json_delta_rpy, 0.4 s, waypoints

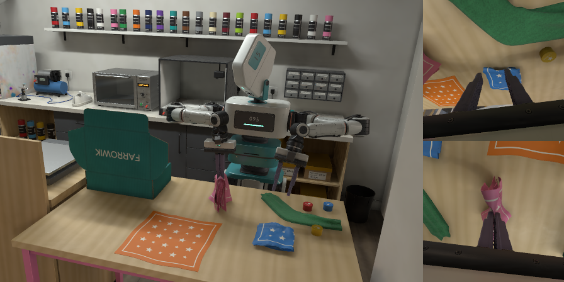R 494 -78 135, -1 7 -100, 0 -100 -7, 3. L 529 185 132, 45 -16 -88, 11 99 -12, 50. Base. Camera 1812 224 747, -92 -24 -32, -27 96 4

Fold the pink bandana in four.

{"right": {"position": {"x": -40.1, "y": 29.0, "z": 19.0}, "rotation": {"roll": 6.1, "pitch": 0.1, "yaw": 0.0}, "grip": 0.00}, "left": {"position": {"x": -0.1, "y": 0.0, "z": 0.0}}, "base": {"forward": -0.4, "left": 0.0, "turn_left": 0.0}}
